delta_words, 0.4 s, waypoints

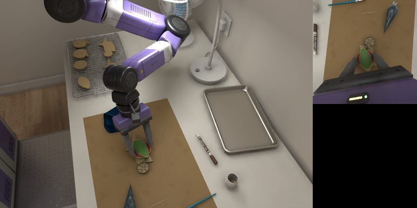R -52 740 439, 18 95 -27, -82 -1 -57, 60. Camera 774, 0 76 65, 100 0 0

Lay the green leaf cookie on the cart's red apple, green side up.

R right 2 up 13 away 2
